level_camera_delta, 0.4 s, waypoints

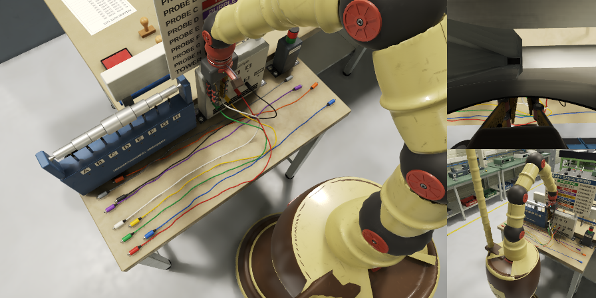R -3 811 535, -2 100 3, 80 0 60, 19. Camera 986, 2 92 40, 100 -2 0

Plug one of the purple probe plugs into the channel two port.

R502493500500500500500
